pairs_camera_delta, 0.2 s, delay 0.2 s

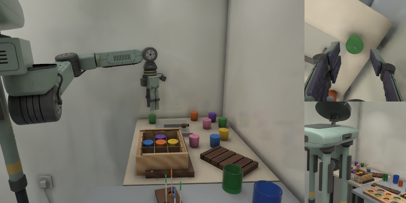R -4 17 1045, 4 97 26, -46 -21 86, 51. Base. Camera 386, -4 -96 -26

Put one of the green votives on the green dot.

position x=+2 y=+11 z=+3 rotation rx=+0.2 ry=+0.1 rz=+0.1 | base forward=+0 left=+0 turn_left=+0.0
